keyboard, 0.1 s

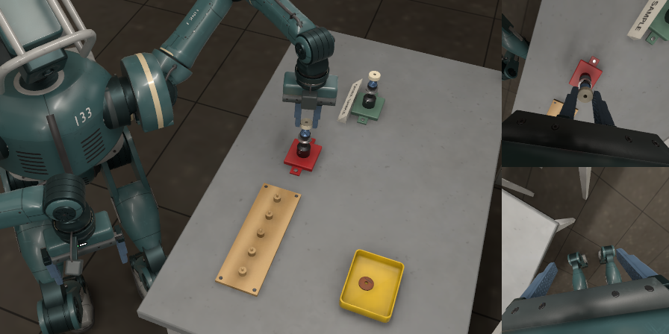R -292 956 581, 0 100 0, -92 0 -38, 110. L 128 929 937, 0 100 1, 99 0 -12, 27. Base. Camera 1046, 0 76 65, 100 0 0

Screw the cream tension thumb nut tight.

L> e12 x27
